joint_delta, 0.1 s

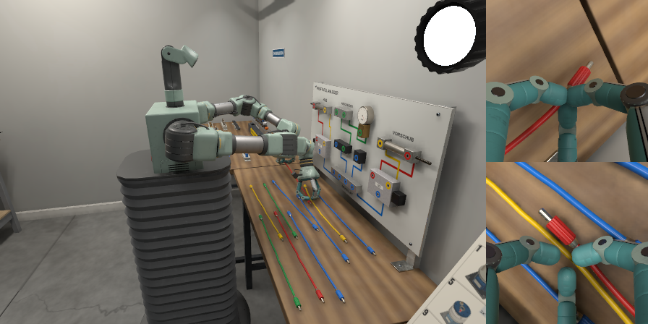R joints 82 -8 -109 50 120 -117 10, 562 -39 8, 0 -47 -88, 1 88 -47, 15, tips 0 -16 133, 13 7 131, -14 8 132. L joints 93 34 -114 86 111 -109 -3, 554 331 53, 1 47 -88, 3 88 47, 1, tips 0 7 133, 8 -3 133, -8 -4 133. Torso joints 393. Base. Camera 87 -1056 610, 16 92 -35, 98 -18 -4

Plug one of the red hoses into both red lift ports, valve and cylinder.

R499499500500499501500504t500500500i505505503m500500500 L500500500500500500500520t500480481i474514470m527515470 B500500500
